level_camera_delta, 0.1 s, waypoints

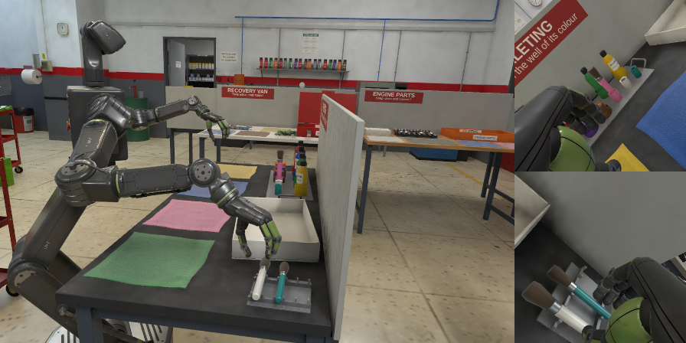R 17 389 740, 12 98 -17, 98 -15 -13, 35, tips 15 22 124, 21 71 125, 4 72 125, -13 73 122, -28 75 110. L -178 277 1681, 27 95 -15, -83 31 47, 48, tips 15 -15 125, 21 -79 125, 4 -78 125, -12 -79 121, -28 -81 109. Base. Camera 481, 1 25 97, 100 -4 0

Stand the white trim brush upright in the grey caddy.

R502517493502499500500t500500500i500500500m500500500r500500500l500500500 L500500500500499499499t500500500i500499500m500500500r500499501l500500500 B500500501
